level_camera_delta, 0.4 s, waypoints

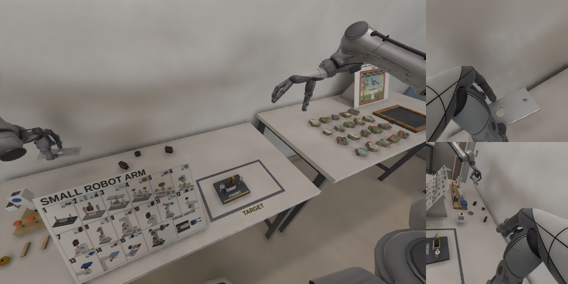R 304 285 554, -23 96 -14, -94 -17 31, 104, tips 9 -10 133, 25 112 135, 6 113 135, -11 113 131. L -640 449 449, 3 100 3, 40 2 -91, 27, tips 15 -21 123, 17 -81 124, 7 -48 68, -11 -46 60. Base. Camera 638, 0 66 75, 100 0 0

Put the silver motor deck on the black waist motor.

R500501501t500500500i500500500m500500500r500500500 L653490538501501494485t501482495i503518494m500500501r500500500 B500500500
